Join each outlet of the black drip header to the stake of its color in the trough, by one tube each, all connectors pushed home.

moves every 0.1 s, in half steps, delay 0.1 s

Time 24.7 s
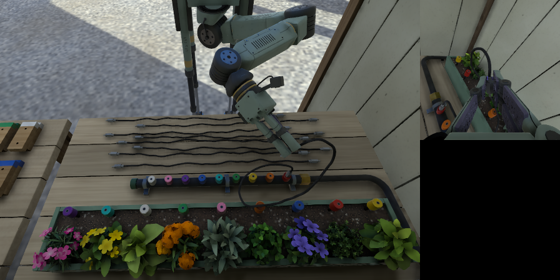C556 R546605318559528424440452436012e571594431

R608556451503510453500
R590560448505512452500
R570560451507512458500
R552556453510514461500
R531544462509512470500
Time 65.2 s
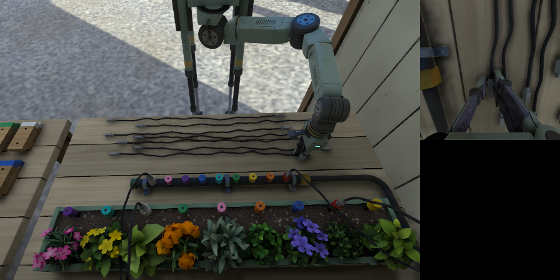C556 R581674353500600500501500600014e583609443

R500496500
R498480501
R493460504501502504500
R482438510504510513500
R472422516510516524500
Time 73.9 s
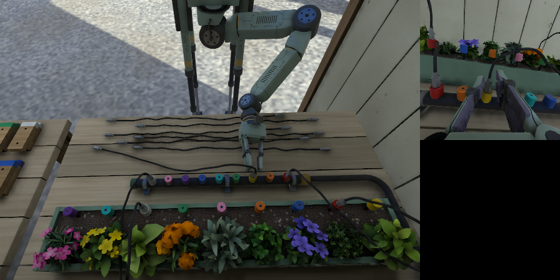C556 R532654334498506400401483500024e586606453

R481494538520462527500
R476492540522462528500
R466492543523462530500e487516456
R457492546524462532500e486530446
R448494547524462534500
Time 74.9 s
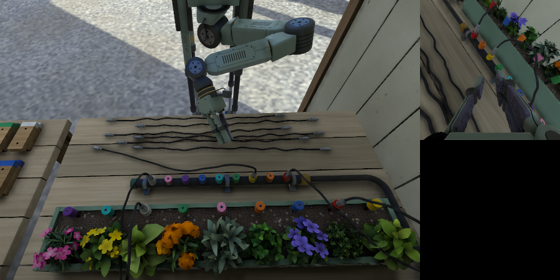C556 R507649358539558429448451430024e570602424

R371480542523474537500e407458430
R367480537522478535500e404472435
R363478532521484531500e405492437
R364480527520488529500e404504442
R362482523520490527500e400506447
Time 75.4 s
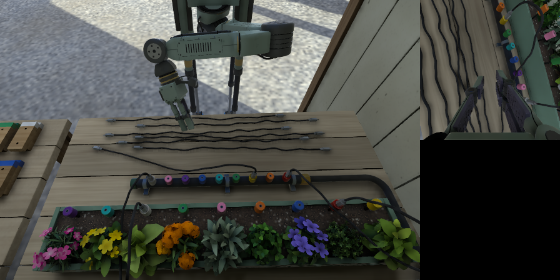C556 R474644369531582451479456413024e545593406

R364482516518492523500e402508455
R365484512518496521500e399510463
R365488506520500521500e397512470
R361490501519502519500e392514475
R365494495518504517500e395518483
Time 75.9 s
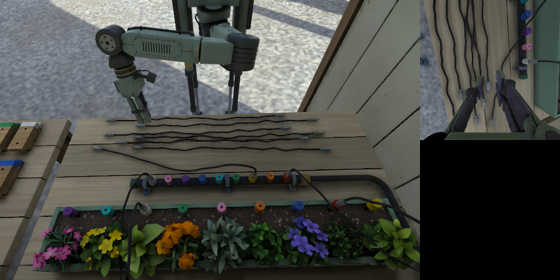C556 R437640373515594470492471405024e517595394

R361500490520506516500e389520489
R370510483522510514500
R384522476520512510500
R404530471519512506500
R428532469516512505500
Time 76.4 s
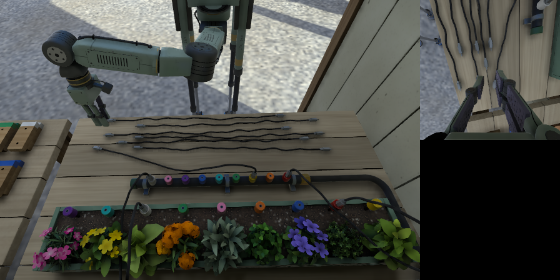C556 R402641370502599490488490401024e487602391

R448532471511510502500
R468530475506506500500e461514511
R481524481503504501500e477508506
R491516486e494506502
hold
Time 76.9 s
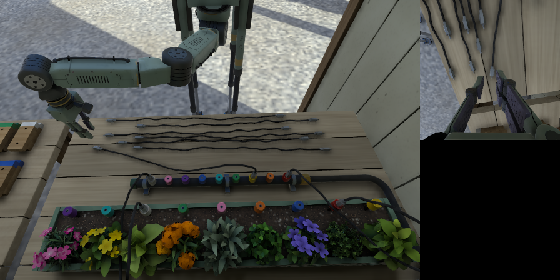C556 R389648364501600501482501402024e471607394

R499502496
hold
hold
hold
R502528499
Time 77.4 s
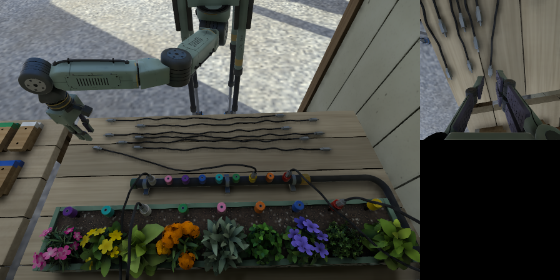C556 R388649363500600500481500402024e471608394

R501556497
R501576497500502500500
R501578497
R499568498e506532494
R500554500e505518496
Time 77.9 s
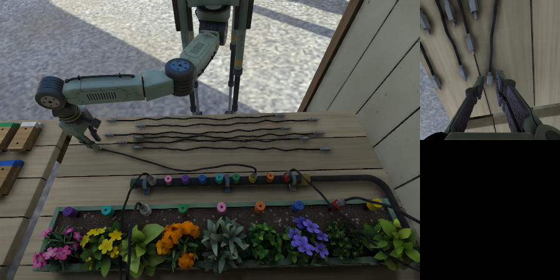C556 R388666363500600500480500402024e473616392

R500538500e503514497
R500524500
R500514500
R500510500
hold
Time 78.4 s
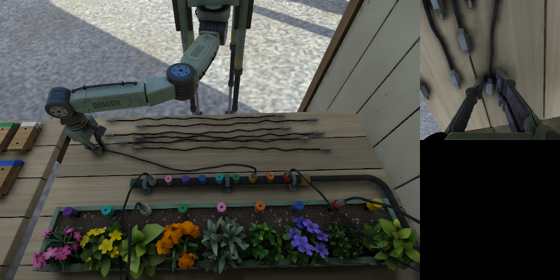C556 R388674363500600500480500402024e473620392

R500500500
hold
hold
R500500500500500500476
hold
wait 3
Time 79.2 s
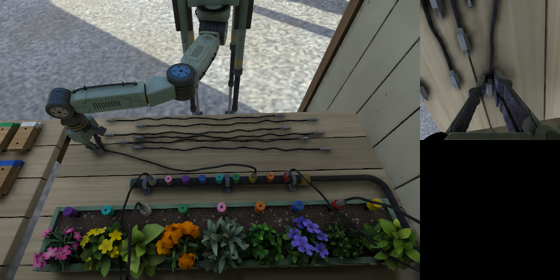C556 R388674363500600500480500402015e474620392

hold
hold
hold
R502490499
R504472501
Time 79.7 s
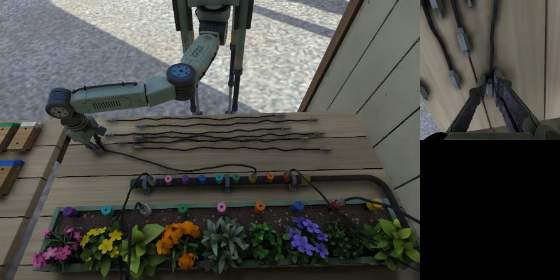C556 R388674363500600500480500402014e474620392

R516448503494496502500
R531430504490490508500
R549420507481484513500e584452486
R565422510471480514500
R576426512464478512500
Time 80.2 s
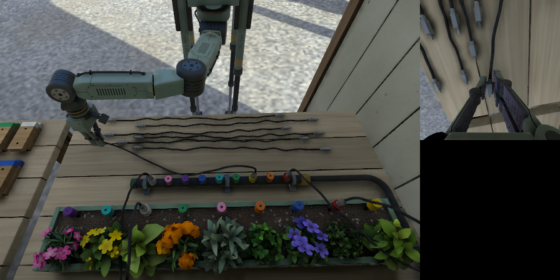C556 R395659363495599491487491401014e485613390

R582432510461478509500
R591436507461480505500
R603432505464484500500e594442523
R613432502468488494500e591438532
R618434498471488491500
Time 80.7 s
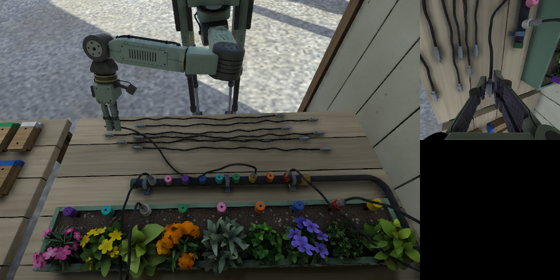C556 R418640366492589456506456410014e513599392

R619438496473488488500
R622442492474490486500e586460547
R623446490475492483500e586462553
R627448489477492481500e586468560
R628450486478492478500e583476563
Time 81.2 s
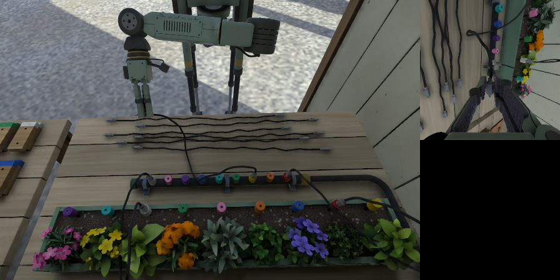C556 R450624365505575434508434425014e537587404

R630454484480492477500e582484567
R629456482482492477500e578490569
R626462480483492476500e573496572
R630464477485492474500e572500577
R631466475487494473500e567504581
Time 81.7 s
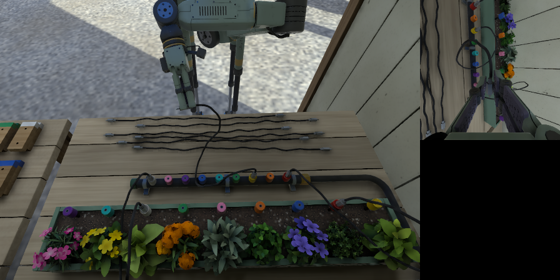C556 R484612361523559423497421439014e559584423

R630470473488494472500e559506579
R627474470490494470500e552508578
R626478466492494469500e550532559
R625482464494496468500e546546550
R624488460496496470500e538530555
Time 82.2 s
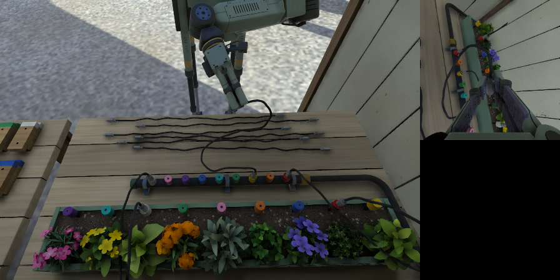C556 R516605355539544419480418446014e575588443

R627490457497496467500e526512559
R626494453499498465500e522518545
R624500448500498462500e524540526
R619508441502498461500
R616514437506500462500
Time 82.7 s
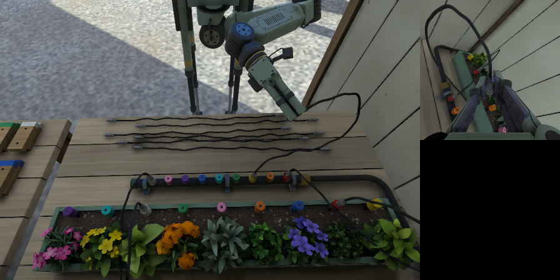C556 R553602342554527420456428446014e583596455

R611518435508502461500
R609526429509502459500
R599536424511504458500
R593546418514506455500e493512467
R581552420516508454500
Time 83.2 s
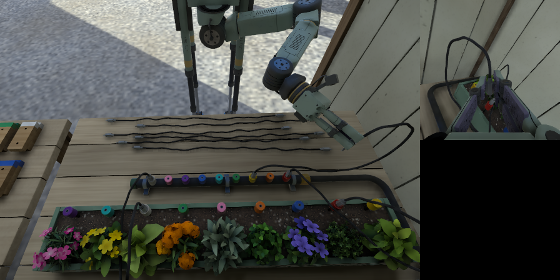C556 R584608324561512421433455442014e584600454

R569556422517508456500
R552556430516510461500
R536554439516512467500
R524546454511510477500
R518536464506506485500
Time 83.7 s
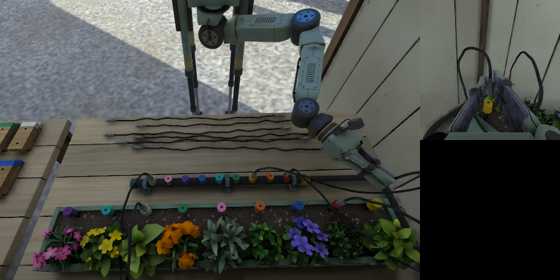C556 R602622305557501418418492443014e582606443

R508526474504504492500
R504516486
R500506494500500500500
R499502498
hold
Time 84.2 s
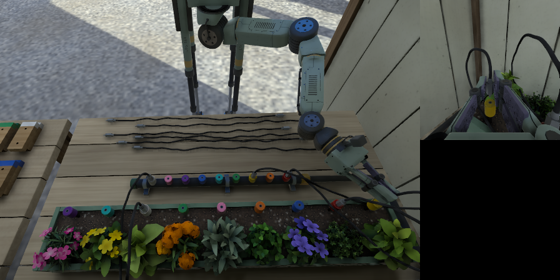C556 R605628299554500416416501446014e581610439

hold
hold
R500506500
R498512501
R498518501
R500520500
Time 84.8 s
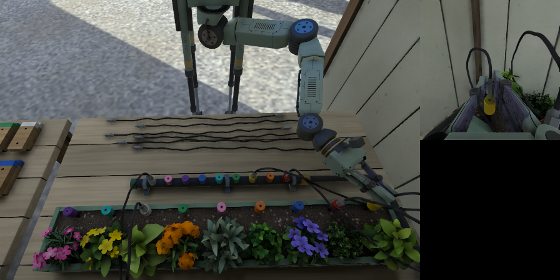C556 R604630299554500416416500446014e581611438

R500522500
R500522500
R499530498
R499536498
R501542497
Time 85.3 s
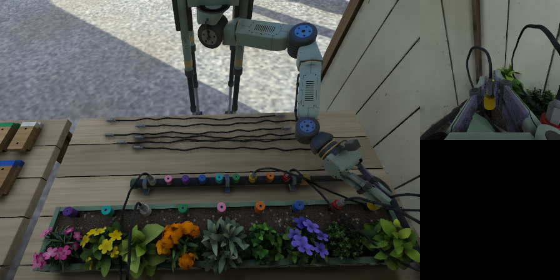C556 R604633299555498416416500445014e581615438

R501550497
R501558497e499510498
R501566497
hold
hold
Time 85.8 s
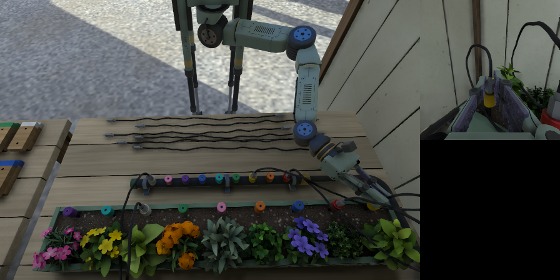C556 R604636299555495416416500445014e581618437

R501536497
R501520497
R501504497
R501492497
R500488500
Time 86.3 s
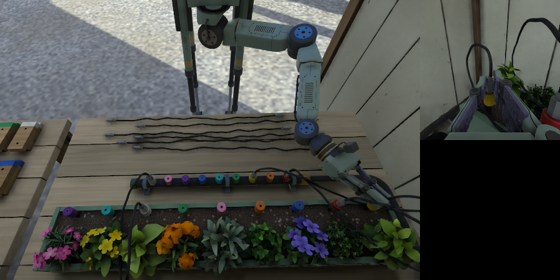C556 R605636299555500416416500445014e581616438

hold
hold
hold
R499498503500500500500
hold
hold
hold
R500498500
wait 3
R500498500500500500510
hold
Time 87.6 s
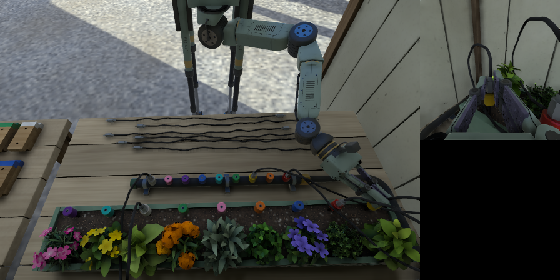C556 R605636299554501416416500446014e581614438

hold
hold
R497500503
R490482514497500499500
R484460527
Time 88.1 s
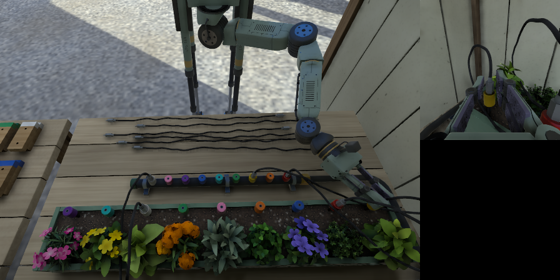C556 R604635299554501416416500446024e581614438

R476438542
R471420552499500503500
R463402559496500512500
R457392561489500525500e505448559
R450396559484500541500e508474554
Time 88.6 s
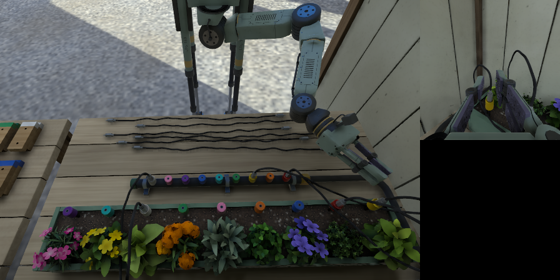C556 R597617311554501416416496446024e583601449

R442404560481500557500
R426420561484500565500e508498535
R408432565490500565500e507506521
R395454565498500562500e499492511
R381470566503498558500
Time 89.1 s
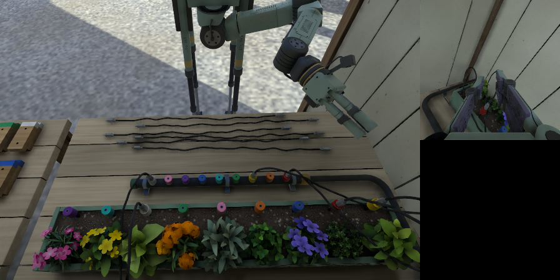C556 R580594327551516415430450449024e585597461

R376488565507498551500
R375502561510498543500e487476481
R374514558513498540500
R371522556517498537500e487502443
R373530554518498534500e480506429
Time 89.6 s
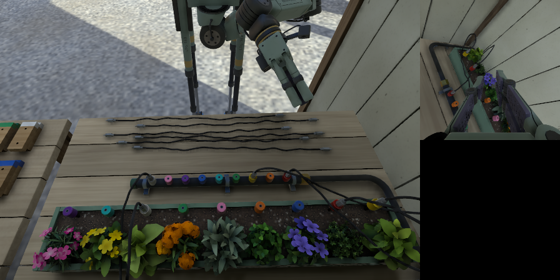C556 R547591345539541418459428444024e582591458

R370536553519498532500e470490430
R370540553520498527500e463476434
R373542549521498525500e456474433
R372548546523498524500e448476427
R373552543525498523500e441478425
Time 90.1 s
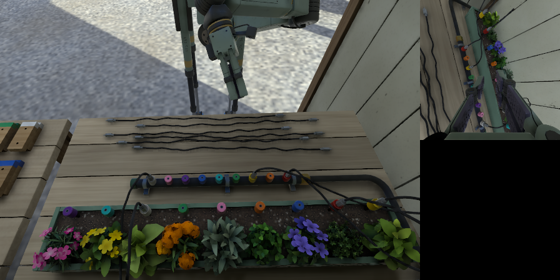C556 R516599358528561426477429433024e574588440

R373554543524498521500e437480426
R374556540525498519500e430484424
R375560536527498518500e423492423
R374562532529498518500e417498425
R376564527529498516500e417506429
